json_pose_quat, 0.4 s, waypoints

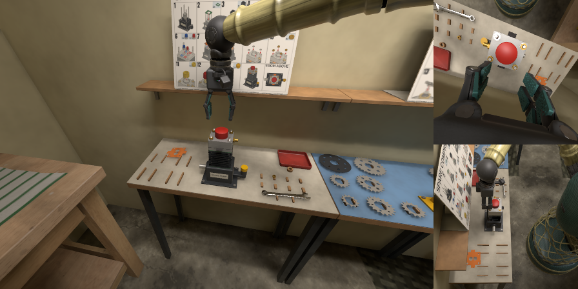R 680 2 267, 0 0 -100, 11 99 0, 65. Camera 139 2 509, 82 2 -57, 2 -100 0
{"arm": {"position": [0.680, 0.002, 0.267], "rotation": [0.000, -0.054, -0.999, 0.000], "gripper": 0.065}}

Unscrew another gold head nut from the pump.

{"arm": {"position": [0.689, 0.019, 0.252], "rotation": [-0.004, -0.080, -0.997, -0.005]}}
